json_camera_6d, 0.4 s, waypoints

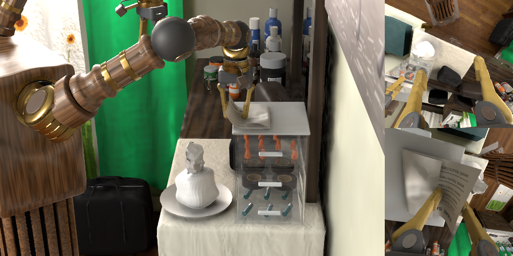R 114 -41 1675, 2 91 42, -99 -3 13, 28. L -109 -224 1777, 3 90 43, -55 -35 76, 100. Camera 1223, -3 -90 -43
{"right": {"position": [0.114, -0.041, 1.675], "rotation": [-0.129, 0.422, -0.897, -0.991, -0.033, 0.127], "gripper": 0.028}, "left": {"position": [-0.109, -0.224, 1.777], "rotation": [-0.836, 0.259, -0.484, -0.549, -0.345, 0.762], "gripper": 0.100}}

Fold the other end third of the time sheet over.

{"right": {"position": [0.142, -0.035, 1.673], "rotation": [-0.124, 0.431, -0.894, -0.992, -0.065, 0.107], "gripper": 0.029}, "left": {"position": [-0.109, -0.224, 1.777], "rotation": [-0.836, 0.259, -0.485, -0.549, -0.345, 0.762], "gripper": 0.100}}
